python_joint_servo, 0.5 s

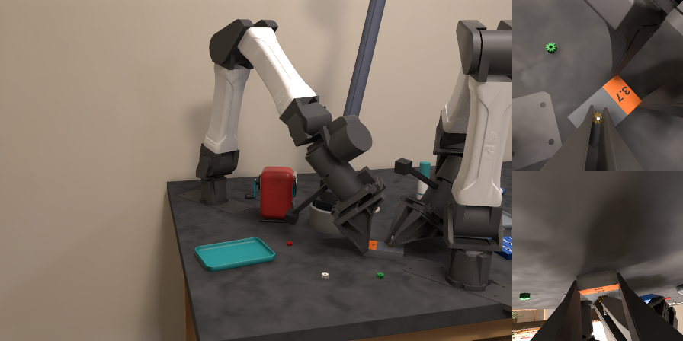R joints 82 14 119 11 68 -27, 73 112 18, -29 58 -76, -90 -44 1, 39. L joints 148 -7 149 60 120 -53, 51 159 30, 54 -24 -81, -44 -90 -2, 10. Camera 841 527 392, -72 -64 -27, -66 75 1
right.servo_j([1.431, 0.247, 2.083, 0.196, 1.189, -0.475])
right.gripper.move(0.039)
left.servo_j([2.579, -0.125, 2.607, 1.044, 2.086, -0.920])
left.gripper.move(0.010)

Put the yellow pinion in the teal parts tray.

right.servo_j([1.433, 0.248, 2.083, 0.194, 1.187, -0.475])
right.gripper.move(0.029)
left.servo_j([2.577, -0.248, 2.508, 1.232, 2.069, -0.900])
left.gripper.move(0.000)
